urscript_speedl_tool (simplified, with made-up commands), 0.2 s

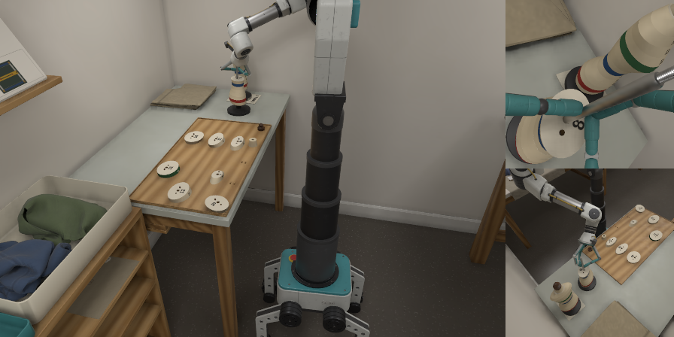R -92 647 1874, -12 65 75, 95 -14 28, 5, tips 0 -14 166, 6 5 166, -3 4 166. Base. Camera 1652, -1 55 84, 100 3 0

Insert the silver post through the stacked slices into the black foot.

speedl(in_tool([0.008, 0.003, -0.007, 0.00, 0.00, 0.00]), a=5)
rq_move(252)
set_thumb([0.000, -0.025, 0.010])
set_index([0.026, 0.018, 0.017])
set_middle([-0.029, 0.031, 0.026])
set_base([0.000, 0.000, 0.00])
